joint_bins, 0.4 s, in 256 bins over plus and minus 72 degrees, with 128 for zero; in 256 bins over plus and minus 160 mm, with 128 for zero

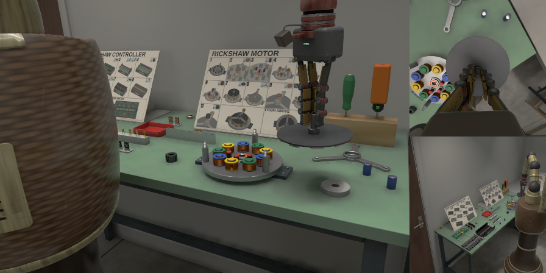R joints 90 31 38 80 -1 30 -18, 25 -598 162, -1 -1 -100, -95 -31 1, 13. Torso joints 408. Base. Camera -624 -291 361, 94 -10 -32, -13 -99 -5

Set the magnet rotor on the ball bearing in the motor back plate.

116 115 134 143 129 119 141 14 128 128 128 128
